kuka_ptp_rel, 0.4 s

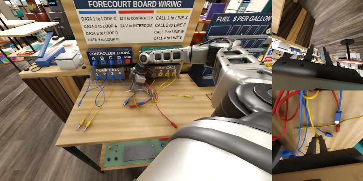R joints 84 69 -100 95 102 -59 -45, 465 -321 64, 16 33 -93, -91 42 -1, 12. L joints 69 84 -56 129 68 -73 47, 445 329 242, 65 0 -76, 0 100 0, 27. Torso joints 443. Base. Head -40 43. Camera 104 -53 472, 56 -47 -68, -64 -77 0

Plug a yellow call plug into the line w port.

R: PTP_REL {A1 4.72, A2 7.25, A3 2.83, A4 6.66, A5 -3.78, A6 -3.58, A7 17.34}
R: GRIP(0.5)
